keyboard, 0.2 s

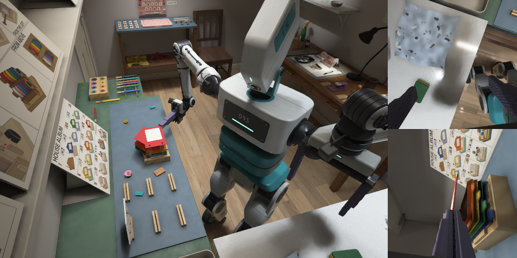R -143 791 939, -52 0 -85, 0 100 0, 1. L 325 509 355, 0 100 0, -68 0 73, 128. Base. Camera 912, 2 65 76, 100 -3 0

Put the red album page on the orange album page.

R> a1 f8 x1
